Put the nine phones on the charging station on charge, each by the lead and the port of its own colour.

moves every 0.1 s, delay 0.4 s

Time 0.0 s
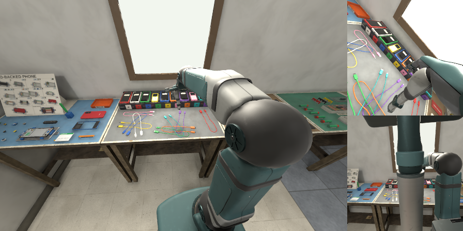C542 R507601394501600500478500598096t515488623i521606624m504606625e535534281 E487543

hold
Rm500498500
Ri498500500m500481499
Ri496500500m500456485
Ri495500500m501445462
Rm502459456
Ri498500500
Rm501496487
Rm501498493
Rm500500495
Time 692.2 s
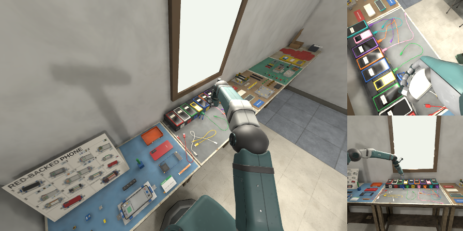C550 R565648409452566558570569479000t518538607i520550607m507545563e559580294 E552550

hold
hold
hold
hold
hold
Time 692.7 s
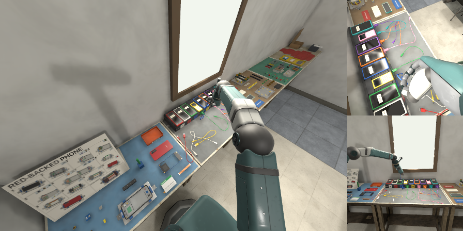C550 R565648406449568553574566487000t518538607i520550607m507545563e560577293 E552550

hold
hold
hold
hold
hold
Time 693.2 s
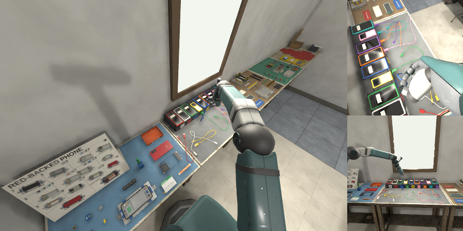C550 R565648406449568553574566487000t518538607i520550607m507545563e560577293 E552550

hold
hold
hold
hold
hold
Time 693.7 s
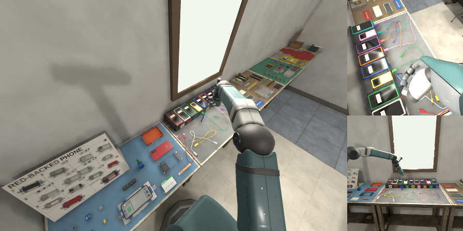C550 R565648406449568553574566487000t518538607i520550607m507545563e560577293 E552550

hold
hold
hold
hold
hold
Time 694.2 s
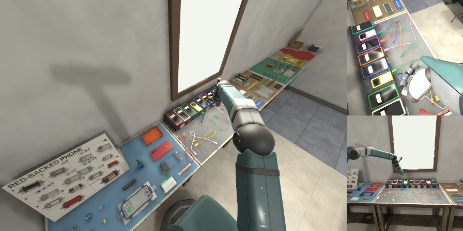C550 R565648406449568553574566487000t518538607i520550607m507545563e560577293 E552550

R501502499
R503505498
R505508496500500500500
R506509495
R508509494500501500500
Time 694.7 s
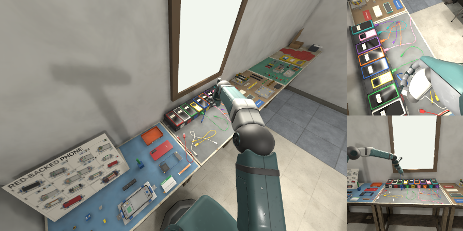C550 R566648406449568553574566487000t518538607i520550607m507545563e560577293 E552550

R509510493500502500500
R510510493500502500500
R511511493
R514514492500502500500
R517517491499503500500
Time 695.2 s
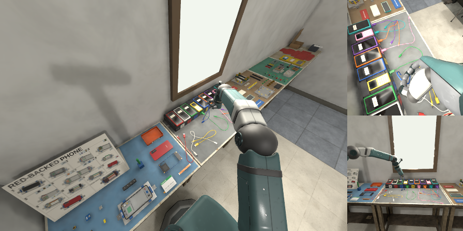C550 R569652404450568553574566486000t518538607i520550607m507545563e561576292 E552550

R520520491499504500500
R523522491499504500500
R524523491500504500500
R524522491500504500500
R524522492499504500500
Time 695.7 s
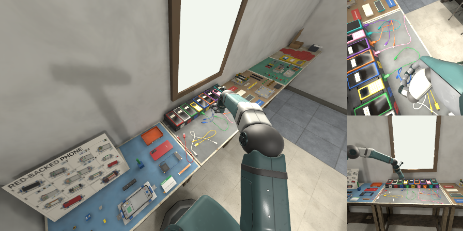C550 R576660400452568555573566482000t518538607i520550607m507545563e564576292 E552550

R525522493499504500500
R526523495499504500500
R526522497499504500500
R526523499499504500500
R525523500499504500500
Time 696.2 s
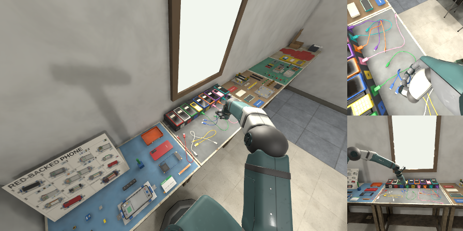C550 R589672396456569557571566476000t518538607i520550607m507545563e570579292 E552550

R526522500499504500500
R526522500499504500500
R526522500499504500500
R524522500499503500500
R521519500500503500500
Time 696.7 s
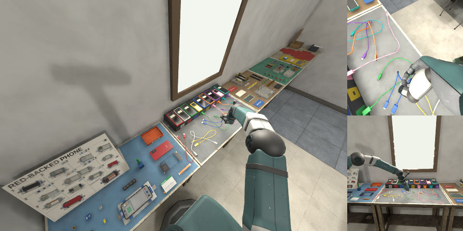C550 R602684395459570559569566470000t518538607i520550607m507545563e576590295 E552550

R517515501500503500500
R514512502
R513512502500502500500
R513513502
R512512502501502500500
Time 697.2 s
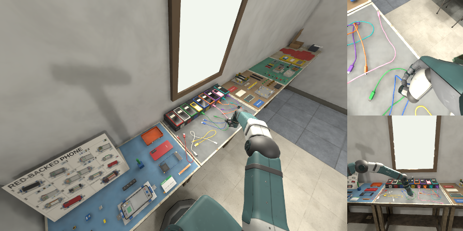C550 R613695395463571560567565465000t518538607i520550607m507545563e582603296 E552550

R508508502
hold
hold
hold
hold
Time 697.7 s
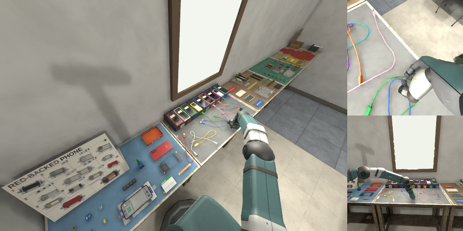C550 R619701397464570561566565463000t518538607i520550607m507545563e585613296 E552550

R500498500
Rt501510493i501493494m500500502
R501497500t500501497i499504498m500498507
R501498499t500494499i498512500m500500508
R501497499t499493500i497512501m500501507
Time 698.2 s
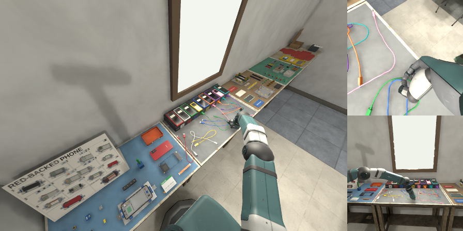C550 R619700397464570562566565463000t518538607i520550607m507545563e585613296 E552550

R501497499i498509502m500500502
R503494499500501500500t500497501m500500502
R505490498i500501500m500500502
R506487498
R506487499500501500500
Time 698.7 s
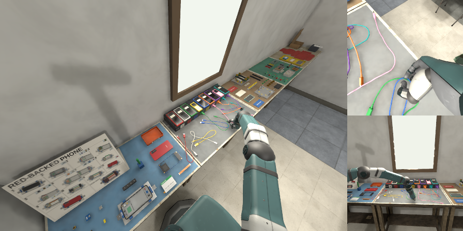C550 R620699396465570562566565463007t517532606i518563608m507544571e585611296 E552550

R504493499m500499501
R501497500
hold
hold
R490494500502493497500t499494500i499506500
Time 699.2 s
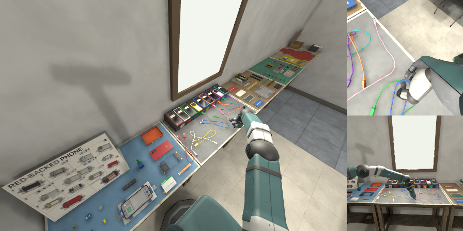C550 R622694396466570562565566462007t518531607i518563608m507544574e586608296 E552550

R480487499505487494500
R474484498506485493500
R474486498506485492500t500498500
R475491498506484492500
R475494497506484491500
R475497496506485491500
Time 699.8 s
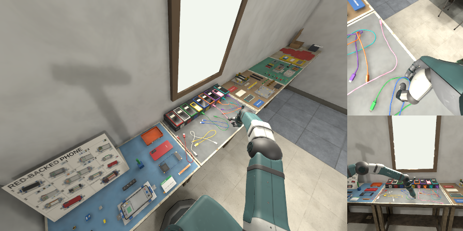C550 R617690396462569561573563473015t517526607i517568608m507543574e583596295 E552550

R475499496506486491500
R476501495506486491500
R475501495506486491500
R475501496506485490500
R476501496506486490500
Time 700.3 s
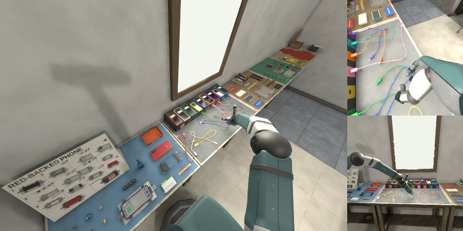C550 R603687394456569557586551505016t517525607i517569608m507543574e577585293 E552550

R475501496506486490500
R475501495506486490500
R475501495506486489500
R475501496506486489500
R475501496506487489500
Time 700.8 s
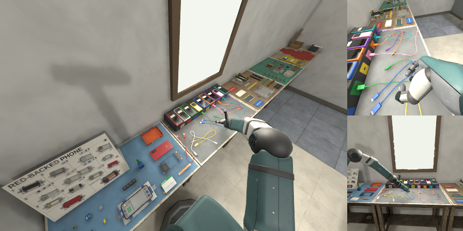C550 R591687392454571553589535530016t517525607i517569608m507543574e572580292 E552550

R475501496506487489500
R475502495507488489500
R476501496506489490500
R484501497504493493500
R494500499502497497500
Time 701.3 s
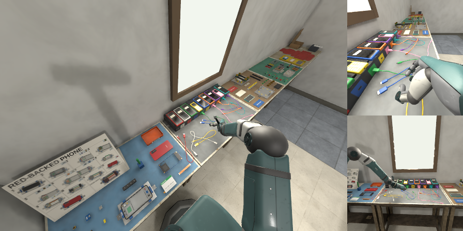C550 R579688389457575550583513554016t517525607i517569608m507543574e567578292 E552550

hold
R499500500
hold
hold
hold
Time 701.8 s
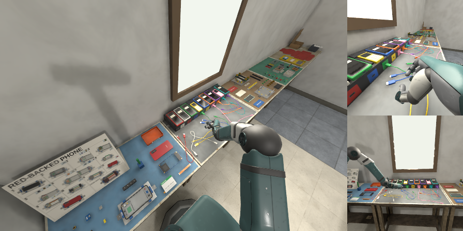C550 R571689388459577550576498565016t517525607i517569608m507543574e564578293 E552550

R499500500
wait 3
R499502504495496496500t500501500i500499500
R498505509491492492500
R497506511489489490500
R497506511490488490500
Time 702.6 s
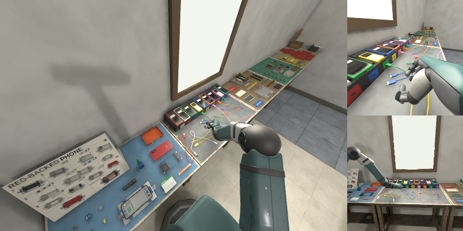C550 R571689388459577550576498565016t517525607i517569608m507543574e564578293 E552550

R498505510491488490500
R498505509492488490500
R498505509492487489500
R497505510493486489500
R497506509494486490500
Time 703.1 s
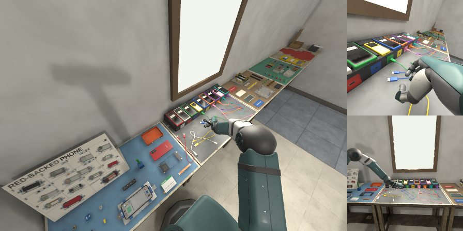C550 R570692392466590528563499578015t517526606i517568608m507543574e563581295 E552550

R498505509495486490500
R498505508495486490500
R497504508496486490500
R497505508497485490500
R497504508498485490500
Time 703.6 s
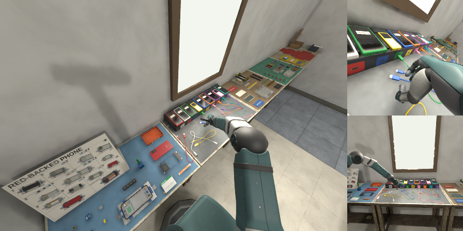C550 R569695396479597510542500591015t517526606i517568608m507543574e562587297 E552550

R498505507498485490500
R498504508499485490500
R497505508500485490500
R497505508500485490500
R497508507501486490500
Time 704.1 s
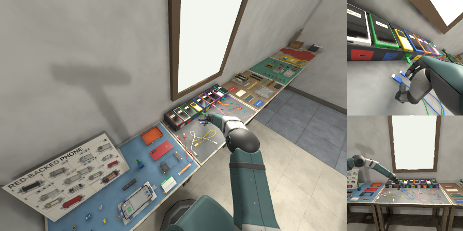C550 R568698400498600500513500599015t517526606i517568608m507543574e561594300 E552550

R498510506501487491500
R498515503501492494500
R499517501501496497500
R500515500
R500510500
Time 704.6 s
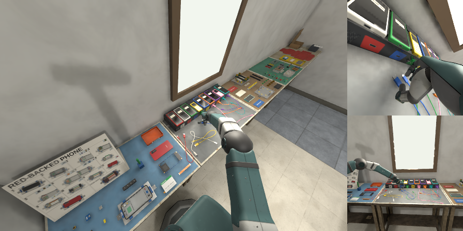C550 R568702404516599502489500599015t517526606i517568608m507543574e560601301 E552550

hold
R500502500
hold
hold
Rt500504500i500496501
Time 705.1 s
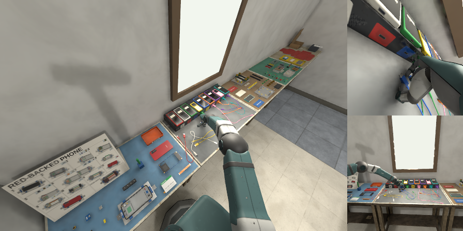C550 R568708405517598503487499599015t517526606i517568607m507543574e559606302 E552550

R500504499
R500507499i500495500
R500508498t500503500i500495500
R500509497
R501511498i501496501
R501512498t501497500i501496501
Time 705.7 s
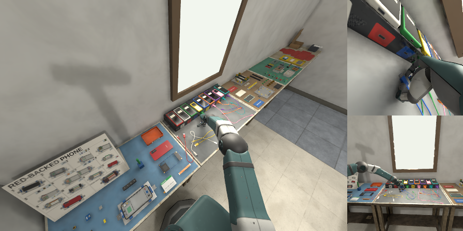C550 R568708405517598504487498599010t517529606i517565607m507543574e559606302 E552550

R501512498
R501513498i500496501
hold
R501514496i500497501
Ri500499501
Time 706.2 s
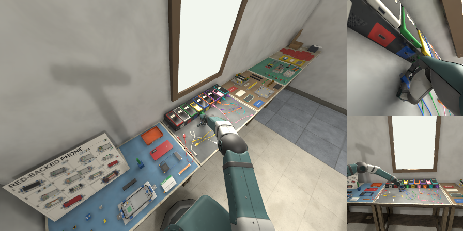C550 R568708406517598504487498599009t517529606i518561607m507543574e559607303 E552550

Rt501506499i501495499m500500499
Rt502514496i502489495m500500497
R501514496t502519493i503484491
R501514496m500500497
Rt503517492i503483491m500500497
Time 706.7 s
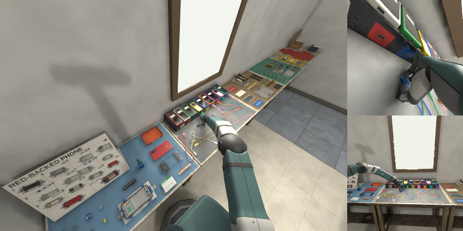C550 R567708406517598505487497599008t517528605i518560606m507543574e559608303 E552550

Rm500500497
Rm500500497
R500502501500500500500
R500502500499500500500m500500497
R501503497498500500500
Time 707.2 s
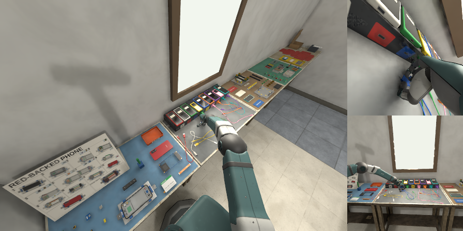C550 R568708406517598505487497599004t517533605i519560606m507543569e559607303 E552550

R502501494497505503500m500500497
R503499493497510508500
R503498493498514510500
R502497492499515511500t502513493i502485492m500501499
R501496493500516511500t501508495i501489495m500501498
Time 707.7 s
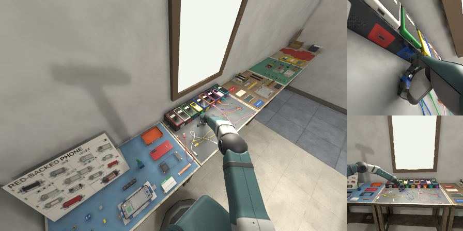C550 R567708405515599502490499599004t517533606i519560607m507543565e560606302 E552550

R501497493501516511500t501506496i501491496
R502497493502516511500m500501499
R502497492503516511500
R501498492503516511500
R501498493504515511500
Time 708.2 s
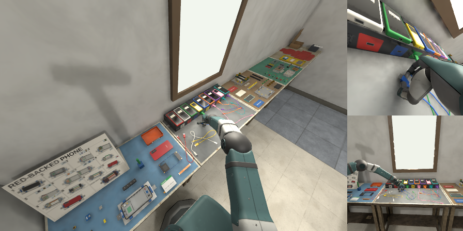C550 R567706401496600500517501599004t518533607i518559608m507544562e561601301 E552550

R502498493505515511500
R502497492506515511500
R501497491506515511500
R501497491507514511500
R501498491508513511500
